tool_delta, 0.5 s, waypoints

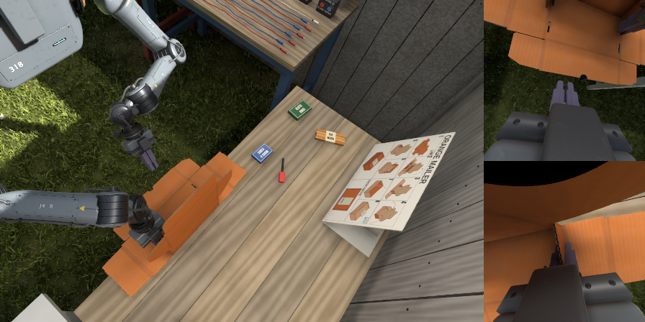R -151 1005 201, 30 92 -25, -65 0 -76, 6. L -210 985 464, 40 78 -49, -65 -14 -75, 7. Base. Camera 1025, 9 89 45, 99 -10 0

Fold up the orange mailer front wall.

R493500509500502500494 L474501551502500497502 B500500500
